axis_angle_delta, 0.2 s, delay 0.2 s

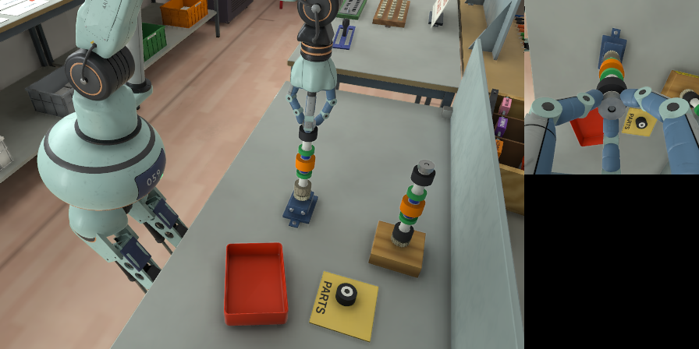R 476 17 265, 0 0 -100, 94 -33 0, 23, tips 0 -19 146, 17 9 146, -18 9 146. Base. Camera 621 -718 745, -25 72 -65, 94 33 1

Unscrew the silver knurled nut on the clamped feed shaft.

position: 0.1 0.0 0.1; rotation: -0.01 -0.01 1.00 48.6; gripper: 0.7; thumb: 0.0 1.6 -0.7; index: -1.8 -1.1 -1.1; middle: 2.0 -1.0 -1.2
base: 0.0 0.0 0.0
